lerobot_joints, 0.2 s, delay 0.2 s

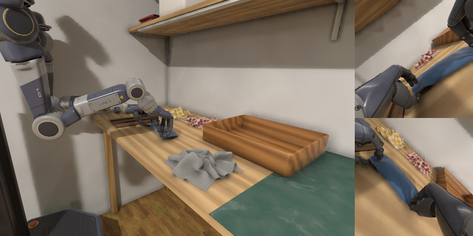R joints -36 16 47 97 6 -72 -28, 517 -181 789, 4 1 -100, 97 25 4, 0, tips 13 46 124, 22 50 126, 3 52 126, -13 47 121, -28 49 109. L joints -14 3 -22 89 -54 -39 61, 528 18 786, 54 -3 -84, -84 3 -54, 25, tips 15 -26 124, 23 -66 126, 6 -67 126, -10 -40 66, -21 -39 59. Torso joints 553. Base. Camera 226 -893 1070, 44 86 -27, 89 -46 1
{"right_j1.pos": -35.9, "right_j2.pos": 16.4, "right_j3.pos": 46.7, "right_j4.pos": 96.7, "right_j5.pos": 5.8, "right_j6.pos": -72.4, "right_j7.pos": -27.8, "right_grip.pos": 0, "right_thumb_x.pos": 13.1, "right_thumb_y.pos": 46.3, "right_thumb_z.pos": 124.2, "right_index_x.pos": 21.7, "right_index_y.pos": 50.1, "right_index_z.pos": 125.6, "right_middle_x.pos": 2.9, "right_middle_y.pos": 51.6, "right_middle_z.pos": 126.1, "right_ring_x.pos": -12.7, "right_ring_y.pos": 47.0, "right_ring_z.pos": 121.4, "right_little_x.pos": -27.8, "right_little_y.pos": 49.4, "right_little_z.pos": 109.5, "left_j1.pos": -13.7, "left_j2.pos": 2.5, "left_j3.pos": -22.2, "left_j4.pos": 88.7, "left_j5.pos": -54.4, "left_j6.pos": -38.7, "left_j7.pos": 61.4, "left_grip.pos": 26, "left_thumb_x.pos": 14.8, "left_thumb_y.pos": -26.4, "left_thumb_z.pos": 124.0, "left_index_x.pos": 23.3, "left_index_y.pos": -66.0, "left_index_z.pos": 125.8, "left_middle_x.pos": 5.9, "left_middle_y.pos": -66.8, "left_middle_z.pos": 125.6, "left_ring_x.pos": -9.8, "left_ring_y.pos": -39.9, "left_ring_z.pos": 66.0, "left_little_x.pos": -21.4, "left_little_y.pos": -39.2, "left_little_z.pos": 59.4, "t1.pos": 553.5, "forward.pos": 0.0, "left.pos": 0.0, "turn_left.pos": 0.0}

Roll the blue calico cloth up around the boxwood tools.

{"right_j1.pos": -35.9, "right_j2.pos": 16.4, "right_j3.pos": 46.7, "right_j4.pos": 96.7, "right_j5.pos": 5.8, "right_j6.pos": -72.5, "right_j7.pos": -27.8, "right_grip.pos": 0, "right_thumb_x.pos": 16.9, "right_thumb_y.pos": 62.7, "right_thumb_z.pos": 117.8, "right_index_x.pos": 20.4, "right_index_y.pos": 40.8, "right_index_z.pos": 121.8, "right_middle_x.pos": 4.0, "right_middle_y.pos": 45.0, "right_middle_z.pos": 122.9, "right_ring_x.pos": -12.7, "right_ring_y.pos": 47.3, "right_ring_z.pos": 121.7, "right_little_x.pos": -27.8, "right_little_y.pos": 49.3, "right_little_z.pos": 109.5, "left_j1.pos": -13.4, "left_j2.pos": 4.3, "left_j3.pos": -21.8, "left_j4.pos": 86.9, "left_j5.pos": -53.8, "left_j6.pos": -38.1, "left_j7.pos": 61.5, "left_grip.pos": 26, "left_thumb_x.pos": 14.8, "left_thumb_y.pos": -26.2, "left_thumb_z.pos": 124.0, "left_index_x.pos": 23.3, "left_index_y.pos": -65.9, "left_index_z.pos": 125.8, "left_middle_x.pos": 5.5, "left_middle_y.pos": -66.9, "left_middle_z.pos": 125.3, "left_ring_x.pos": -9.8, "left_ring_y.pos": -39.9, "left_ring_z.pos": 66.0, "left_little_x.pos": -21.6, "left_little_y.pos": -39.3, "left_little_z.pos": 58.7, "t1.pos": 553.4, "forward.pos": 0.0, "left.pos": 0.0, "turn_left.pos": 0.0}
